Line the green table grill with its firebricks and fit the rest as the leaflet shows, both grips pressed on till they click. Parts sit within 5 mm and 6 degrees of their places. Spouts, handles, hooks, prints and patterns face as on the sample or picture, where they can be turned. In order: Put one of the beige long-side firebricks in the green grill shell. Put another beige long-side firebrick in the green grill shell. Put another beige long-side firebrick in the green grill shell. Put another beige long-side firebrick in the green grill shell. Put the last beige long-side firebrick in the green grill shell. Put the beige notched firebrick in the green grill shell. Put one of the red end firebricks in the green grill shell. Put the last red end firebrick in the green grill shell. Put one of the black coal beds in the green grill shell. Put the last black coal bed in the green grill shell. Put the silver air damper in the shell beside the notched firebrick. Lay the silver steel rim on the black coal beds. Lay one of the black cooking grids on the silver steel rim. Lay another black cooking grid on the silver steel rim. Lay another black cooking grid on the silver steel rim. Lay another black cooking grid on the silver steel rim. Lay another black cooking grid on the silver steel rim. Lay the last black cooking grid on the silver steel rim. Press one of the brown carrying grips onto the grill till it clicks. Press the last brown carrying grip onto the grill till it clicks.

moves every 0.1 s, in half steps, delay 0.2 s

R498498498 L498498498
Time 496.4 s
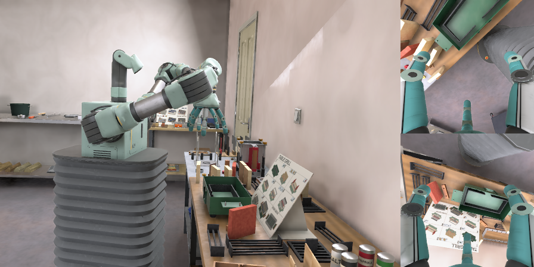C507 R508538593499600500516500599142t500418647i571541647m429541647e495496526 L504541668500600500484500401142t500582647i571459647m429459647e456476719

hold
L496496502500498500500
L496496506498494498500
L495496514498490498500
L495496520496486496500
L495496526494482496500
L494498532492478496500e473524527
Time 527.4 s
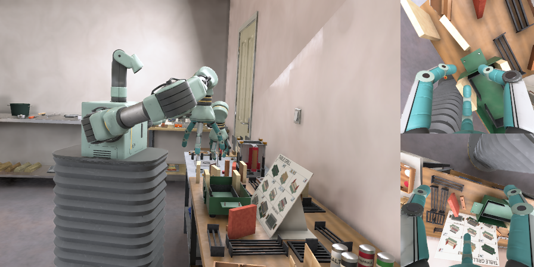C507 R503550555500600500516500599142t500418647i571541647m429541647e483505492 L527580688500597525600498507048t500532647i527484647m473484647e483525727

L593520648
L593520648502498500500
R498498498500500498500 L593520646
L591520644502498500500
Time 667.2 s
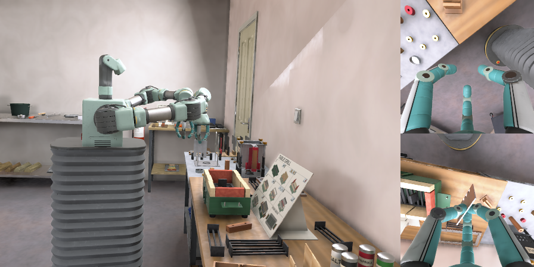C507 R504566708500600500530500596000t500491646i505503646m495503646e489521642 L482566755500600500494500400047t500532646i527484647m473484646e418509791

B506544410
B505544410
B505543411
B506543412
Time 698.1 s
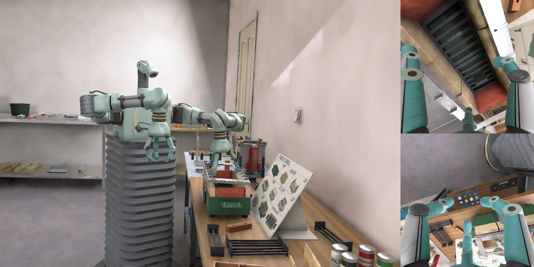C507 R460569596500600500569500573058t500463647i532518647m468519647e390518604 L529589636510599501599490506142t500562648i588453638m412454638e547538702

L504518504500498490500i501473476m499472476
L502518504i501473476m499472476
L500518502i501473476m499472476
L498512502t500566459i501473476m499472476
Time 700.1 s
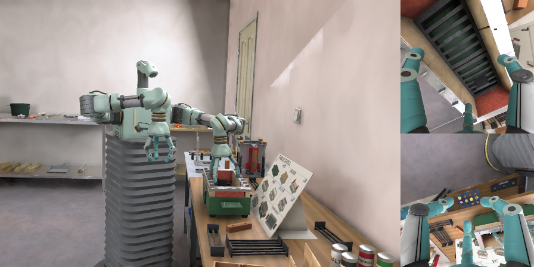C507 R460568596500600500569500573058t500463647i532518647m468519647e390518604 L529594636508600500599492506142t500570648i579458643m422459643e548542702

L496512502500500508500t500497500i493502503m511504502
Lt500497500i487505503m516507502
L496512504500500504500i483507503m516508503
Lm511505503
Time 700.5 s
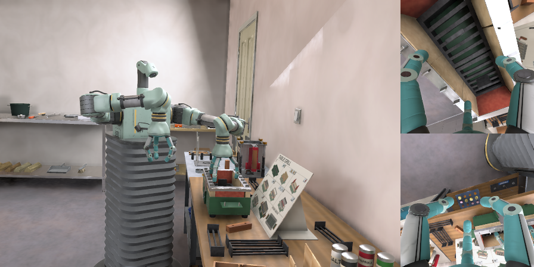C507 R460568596500600500569500573058t500463647i532518647m468519647e390518604 L528594636501600500600499506138t500566647i574460644m429461644e548543704

L498512504500500502500t500499500i484507502m510504502
Li490504502m509504502
Lt500504500i490504503
Lt500503500i491504502m509504502
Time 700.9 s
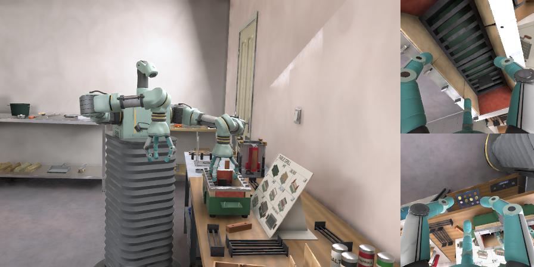C507 R460568596500600500569500573058t500463647i532518647m468519647e390518604 L528594637498600499600502506126t500563647i567463644m436464645e548544704

L498510504
Lt500499500
hold
Lt500498500
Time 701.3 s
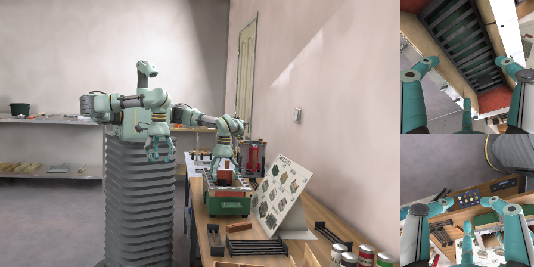C507 R460568596500600500569500573058t500463647i532518647m468519647e390518604 L528595636497600497600503506119t500566647i556468647m438464645e549545705

Li495503500m509505502
Lt500488501i481511500m523513503
Lt500478500i470517497m535520500
L498504506t500483499i479512498m532519500
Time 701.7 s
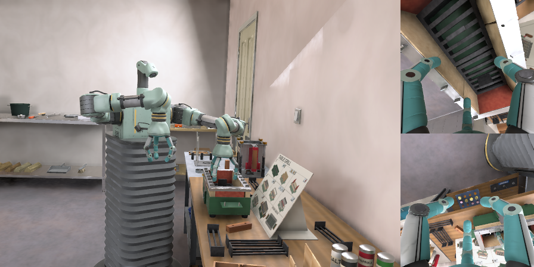C507 R460568596500600500569500573058t500463647i532518647m468519647e390518604 L528595636497600497600503506114t500564647i553470647m439464645e549545705

L498484502t500510499i516491500m490495499
L498474502
hold
Lm492495499
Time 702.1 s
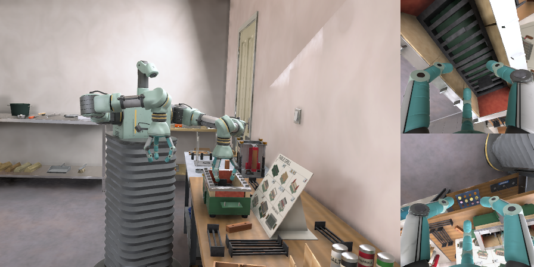C507 R460569596500600500569500573058t500463647i532518647m468519647e390518604 L528595636498600499600502506083t500554647i541476647m459476647e548545704

L498494502
L498496502
hold
hold
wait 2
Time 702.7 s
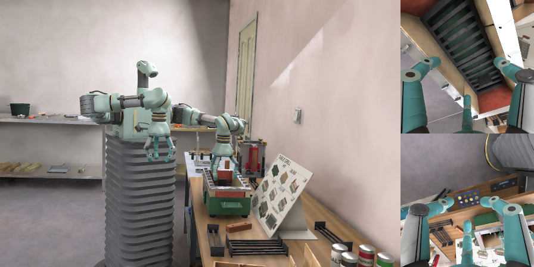C507 R460568596500600500569500573058t500463647i532518647m468519647e390518604 L528593636498600500600502506110t500563647i555468647m446469646e548543704

R498498502 L500498504
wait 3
L498476502
L500452504t500503500i502499500m497498500
L511424511500500498500t500511500i510494500m490494500
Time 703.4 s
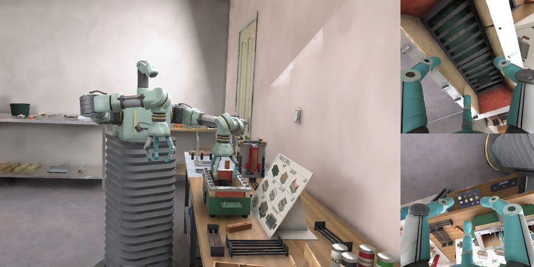C507 R460568596500600500569500573058t500463647i532518647m468519647e390518604 L528593637498600499600502506110t500563647i555468647m446469646e549543704

L525412525500498496500t500517501i517490500m484491500
L559428553502498494500t500520497i518490497m482490497
L588458582502496492500
L611490601502494490500i505497497
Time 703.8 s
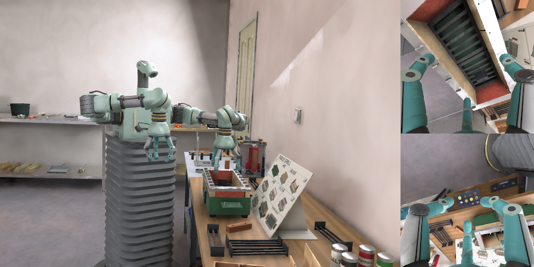C507 R460569596500600500569500573058t500463647i532518647m468519647e390518604 L530583638500600499600500506140t500577647i568461647m433461647e550537705

L622508610501494488500t500503499
L626518614501494488500t500501499
L626522614503494488500
L622528612503494488500
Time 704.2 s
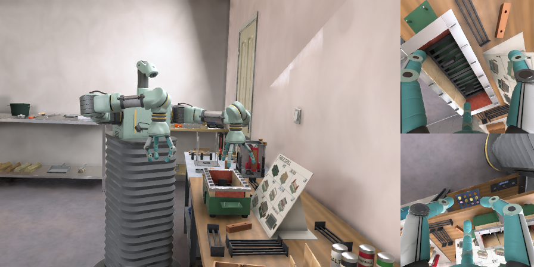C507 R460568596500600500569500573058t500463647i532518647m468519647e390518604 L547581653505600500599495509142t500588644i575456644m425457644e556533719

L615540606503494488500
L597568589501496488500
L571594569
L542600542
